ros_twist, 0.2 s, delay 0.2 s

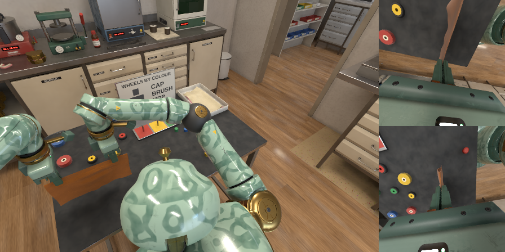R 528 36 165, 0 -1 -100, -100 1 0, 2. L 535 205 167, -1 0 -100, -100 1 1, 2. Base. Camera 62 51 691, 60 -42 -68, -55 -83 2

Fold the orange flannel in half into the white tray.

right_twist: {linear: {x: 0.000, y: 0.000, z: 0.000}, angular: {x: 0.00, y: 0.00, z: 0.00}}
right_gripper: {position: 0.000}
left_twist: {linear: {x: 0.000, y: 0.000, z: 0.000}, angular: {x: 0.00, y: 0.00, z: 0.00}}
left_gripper: {position: 0.000}
cmd_vel: {linear: {x: 0.004, y: -0.152}, angular: {z: -0.01}}
